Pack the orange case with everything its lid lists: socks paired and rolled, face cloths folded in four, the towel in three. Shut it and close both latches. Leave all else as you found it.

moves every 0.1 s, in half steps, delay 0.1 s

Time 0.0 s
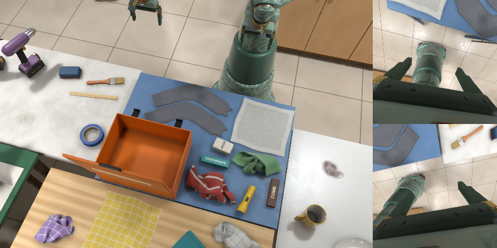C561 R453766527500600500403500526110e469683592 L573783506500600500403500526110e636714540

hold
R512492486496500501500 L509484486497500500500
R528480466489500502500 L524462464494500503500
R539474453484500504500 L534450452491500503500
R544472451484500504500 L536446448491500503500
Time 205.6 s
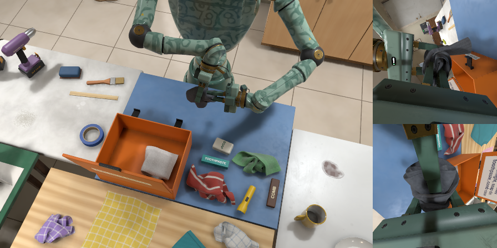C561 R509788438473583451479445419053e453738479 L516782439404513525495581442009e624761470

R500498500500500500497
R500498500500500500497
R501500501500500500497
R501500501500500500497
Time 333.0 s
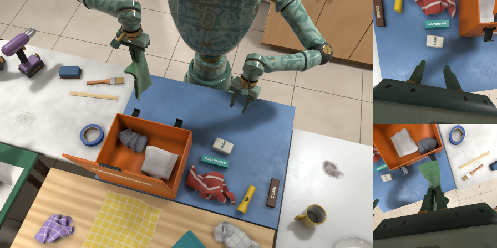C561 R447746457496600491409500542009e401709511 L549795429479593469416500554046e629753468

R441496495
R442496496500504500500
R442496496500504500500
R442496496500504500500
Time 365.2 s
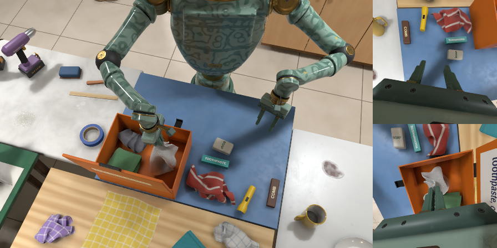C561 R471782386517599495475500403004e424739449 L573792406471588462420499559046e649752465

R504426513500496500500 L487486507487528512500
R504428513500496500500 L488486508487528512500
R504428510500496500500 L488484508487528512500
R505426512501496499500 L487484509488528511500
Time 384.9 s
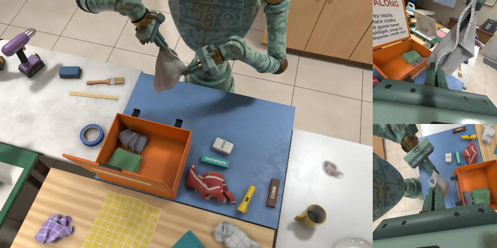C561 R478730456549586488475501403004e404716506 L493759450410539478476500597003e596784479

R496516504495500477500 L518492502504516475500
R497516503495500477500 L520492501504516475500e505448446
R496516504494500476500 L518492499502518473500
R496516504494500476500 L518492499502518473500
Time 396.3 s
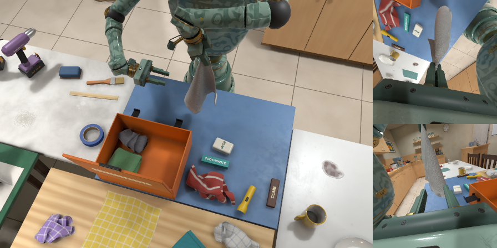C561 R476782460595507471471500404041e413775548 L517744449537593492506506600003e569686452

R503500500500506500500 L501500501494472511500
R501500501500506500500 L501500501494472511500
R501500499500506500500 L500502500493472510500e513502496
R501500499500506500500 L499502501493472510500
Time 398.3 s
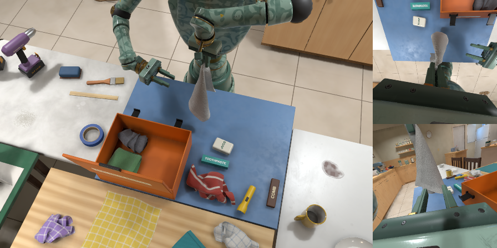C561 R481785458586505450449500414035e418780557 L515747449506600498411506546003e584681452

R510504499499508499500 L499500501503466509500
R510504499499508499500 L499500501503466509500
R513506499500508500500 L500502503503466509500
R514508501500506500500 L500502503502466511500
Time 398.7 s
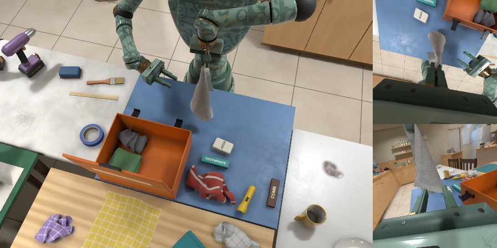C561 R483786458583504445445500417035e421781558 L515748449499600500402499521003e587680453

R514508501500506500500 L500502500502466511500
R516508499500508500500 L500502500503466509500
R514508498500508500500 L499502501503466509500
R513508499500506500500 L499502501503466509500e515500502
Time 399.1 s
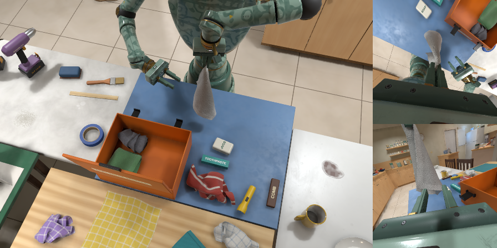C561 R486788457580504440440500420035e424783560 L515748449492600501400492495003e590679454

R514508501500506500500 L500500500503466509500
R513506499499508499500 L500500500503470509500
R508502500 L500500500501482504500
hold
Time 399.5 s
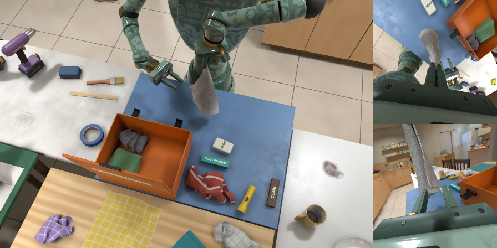C561 R489790457577503436436500423035e427785562 L515749449485599500406486470003e594678455

R500500500 L499500501500498500500
hold
hold
hold
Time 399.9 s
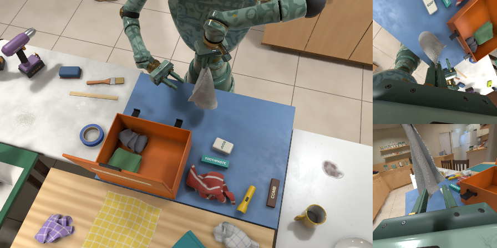C561 R489790457577503436436500423035e427786562 L515749449485599500407485467003e594678455

L500498500
hold
hold
hold
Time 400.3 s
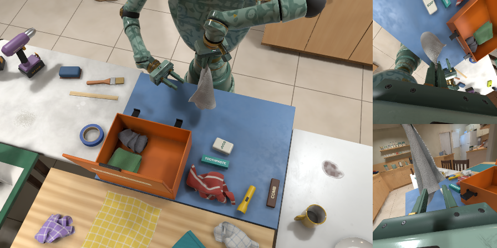C561 R489790457577503436436500423035e427786562 L515749449485599500407485467003e594678455

hold
hold
hold
hold
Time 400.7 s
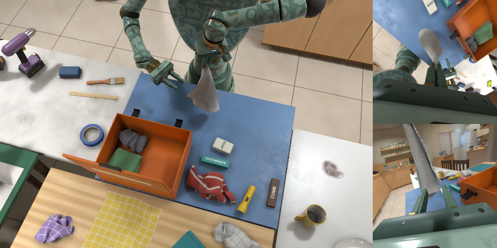C561 R489790457577503436436500423035e427786562 L515749449485599500407485467003e594678455

hold
hold
hold
hold
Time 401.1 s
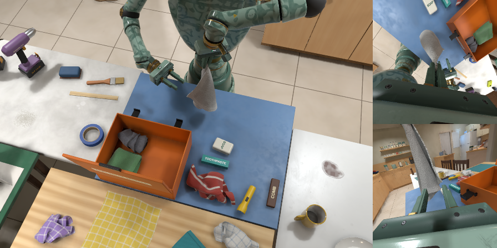C561 R489790457577503436436500423035e427785562 L515749449485599500407485467003e594678455

hold
hold
hold
hold
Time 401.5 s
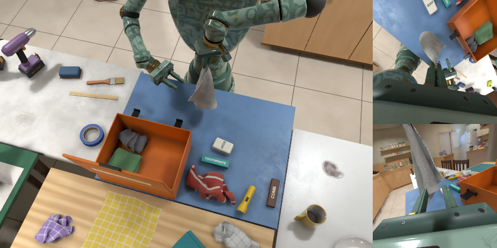C561 R489790457577503436436500423035e427785562 L515749449485599500407485467003e594678455

hold
hold
hold
hold
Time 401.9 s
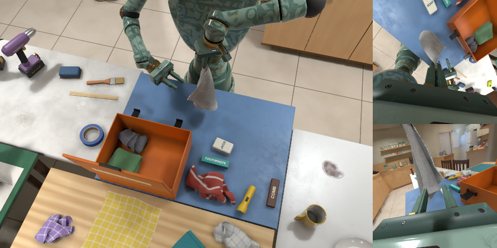C561 R489790457577503436436500423035e427785562 L515749449485599500407485467003e594678455

hold
hold
hold
hold
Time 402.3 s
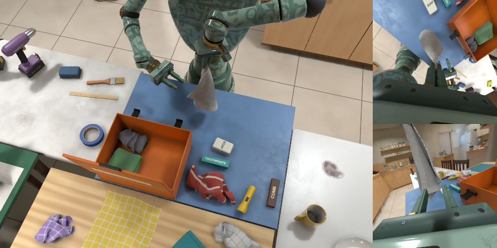C561 R489790457577503436436500423035e427785562 L515749449485599500407485467003e594678455

hold
hold
hold
hold
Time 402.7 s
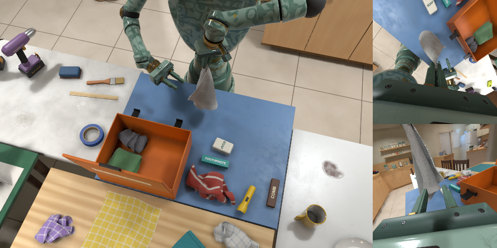C561 R489790457577503436436500423035e427785562 L515749449485599500407485467003e594678455

hold
hold
hold
hold
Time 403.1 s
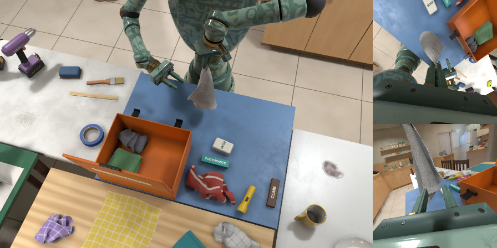C561 R489790457577503436436500423035e427785562 L515749449485599500407485467003e594678455

hold
hold
hold
hold
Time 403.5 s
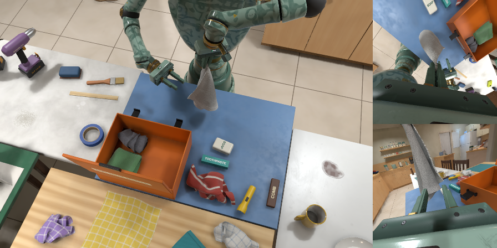C561 R489790457577503436436500423035e427785562 L515749449485599500407485467003e594678455

R501500499501498501500
R505498490503486506500
R506496480504474510500
R504496475507468513500
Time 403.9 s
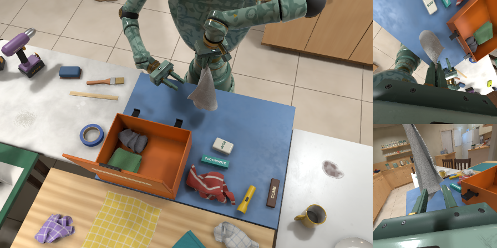C561 R490790456579505439439499421035e425785559 L515749449485599500407485467003e594678455

R504496475507466513500
R505496476505468514500
R504494477505468514500
R504494477505468514500
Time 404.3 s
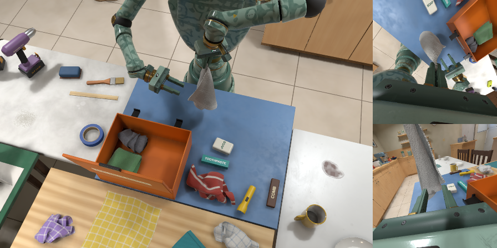C561 R491790450591516461461498408035e420780541 L515749449485599500407485467003e594678455

R504496477505468514500
R504496477505468514500
R505496479505470514500
R519502485503482509500
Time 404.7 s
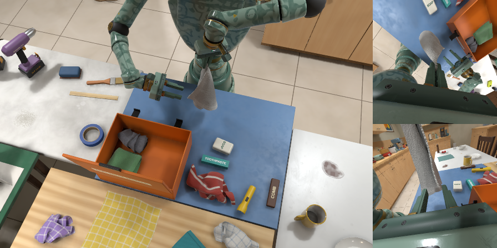C561 R492789445595527485485499401035e420774523 L515749449485599500407485467003e594678455

R536508491500494503497
R541512494
R541512494
R543514496
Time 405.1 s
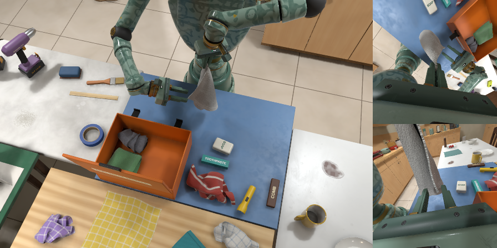C561 R498790442595531494494500400032e424773515 L515749449485599500407485468003e594678455

R538512497
R523506498
hold
hold
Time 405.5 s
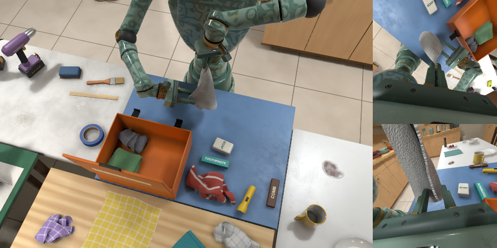C561 R506793441595531494493500400032e429775513 L515749449485599500407485467003e594678455

R499500501500500500468
hold
hold
hold
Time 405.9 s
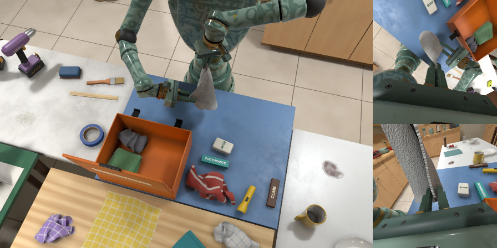C561 R506793441595531494493500400003e429775513 L515749449485599500407485467003e594678455

hold
hold
hold
hold
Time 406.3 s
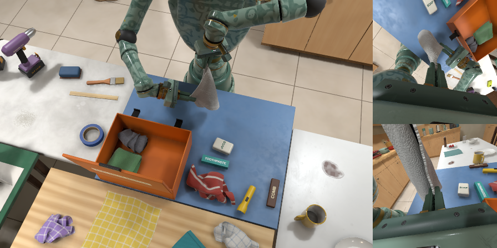C561 R506793441595531494493500400003e429775513 L515749449485599500407485467003e594678455

hold
hold
hold
hold
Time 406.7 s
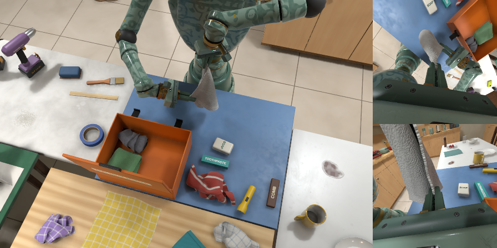C561 R506793441595531494493500400003e429775513 L515749449485599500407485467003e594678455

hold
hold
hold
hold
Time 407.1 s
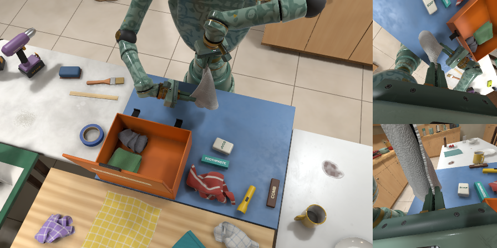C561 R506793441595531494493500400003e429775513 L515749449485599500407485467003e594678455

hold
hold
R491494505501502507500 L504500502497512497500
R483490511501502513500 L507500502496524493500
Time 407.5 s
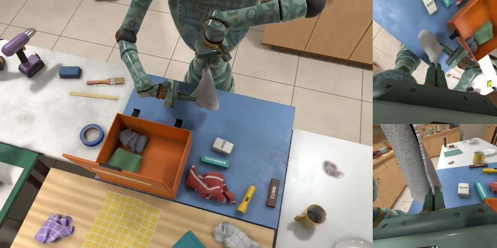C561 R506793441595531494493500400003e429775513 L515749449485599500407485467003e594678455

R481490512501502513500 L508498503497530491500
R480490511501502513500 L508498503497530491500
R480488511502502514500 L508500500495530491500
R478488512502502514500e467474503 L507500502495530491500
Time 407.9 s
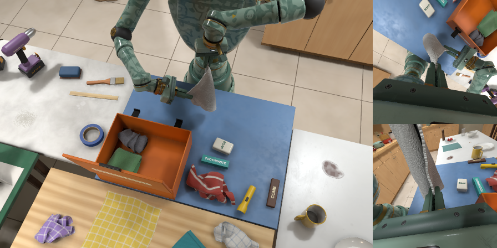C561 R502791443591540492491500400003e423772515 L516749449490600500401490488003e593679454

R478488512502502514500 L508498503497530491500
R478490512501502513500 L508500503497530491500
R480490511501502513500 L507502502496530493500
R481492512502502514500 L506504500496530496500
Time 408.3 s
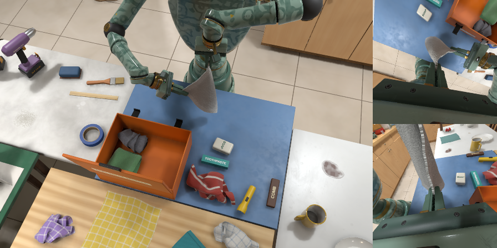C561 R497788446586550491490500401003e417767515 L518749450496600499401497511003e591680453

R481490512502502514500 L506504500496532496500
R481490512502502514500 L507504502497532494500
R480490511502502514500 L506504503497530494500
R481490512501504513500 L504504502496530496500
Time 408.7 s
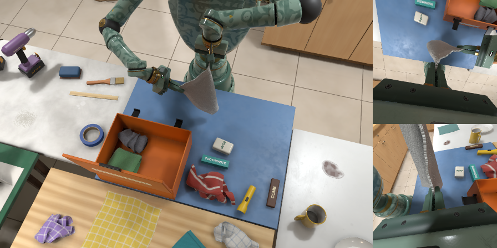C561 R492786448580559490488500401003e412762516 L519750450500600497406501535003e591682452

R481490512501504513500 L506506500496530496500
R481492512502502514500 L506506500497530497500
R481492512502502514500 L504508502497530497500
R483492511502502514500 L501512501499532499500
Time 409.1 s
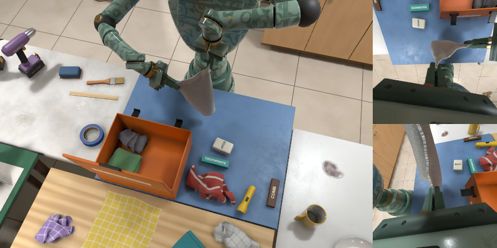C561 R488785451573567489486500401003e408757517 L520751450502600494417505555003e591684451

R481494512502502514500 L500514503499532499500
R483494511502502514500 L501512501499530499500
R483492511502502514500 L503512503499530499500
R484492512502504514500 L503514500497532500500
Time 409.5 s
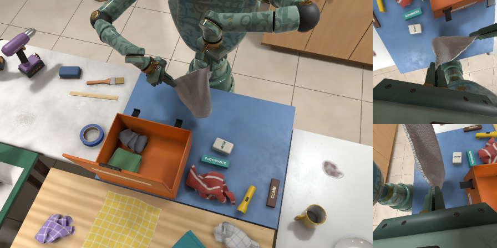C561 R484783453565575489484500401003e406753517 L521754450502600493432506573003e591688449

R483494514502504514500 L501514501499532499500
R481494512504502513500 L501514501500530500500
R483494511504502513500 L500518503500532500500
R487496512502502514500 L499520501500532500500
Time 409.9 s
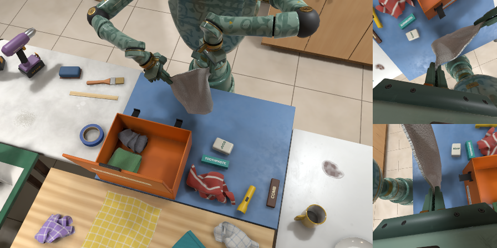C561 R480782456557582490482500402003e403748517 L521758450500600492452507587003e592693447

R487496512502502514500 L497520503501530501500
R484496512504504513500 L498522504501530504500
R484496512504504513500 L498522504500532503500
R487496512502502514500 L497522503501532501500
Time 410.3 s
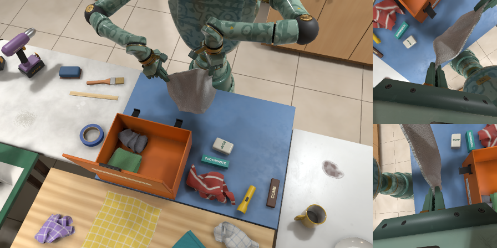C561 R476781458548587490480500402003e402745517 L520763451497600493474506596003e594700446

R487496512502502514500 L497520503501532501500
R485498511505502514500 L497522503501530501500
R485498514504502516500 L496528504503526503500e507546493
R485498514504504519500 L494534505504524504500e506548495
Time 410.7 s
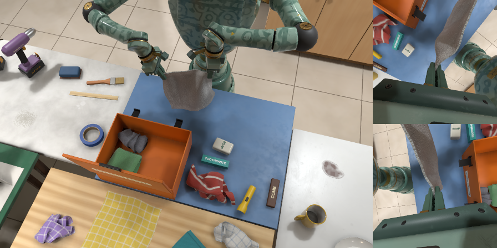C561 R473781461538592492478500402003e401741516 L520768451495600495498505600003e594706444

R484498515505504517500 L491536505505524506500
R485498516505504517500 L491534505504524507500
R485498516505504520500 L493536507504522504500
R487496512505502517500 L494532505504520504500
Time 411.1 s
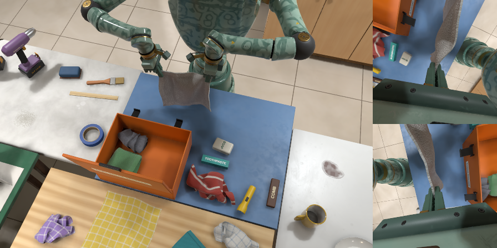C561 R470780464525597494476500403003e401737514 L518776452490600500516502599003e595717443

R491498508504502510500 L497518503503512503500
L499506501
hold
hold
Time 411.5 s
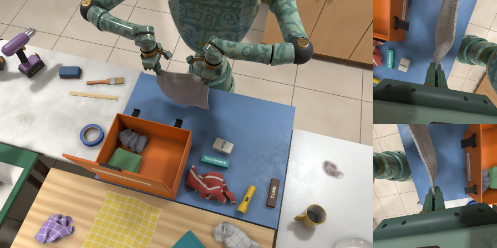C561 R468780466517599496474500403003e402734512 L517780452488599503525500597003e595721443

hold
L501498501500502500500
hold
hold
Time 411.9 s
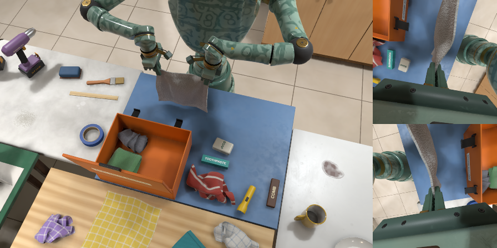C561 R468780466517599496474500403003e402734512 L517780453488599503526500597003e595721443

hold
hold
hold
hold
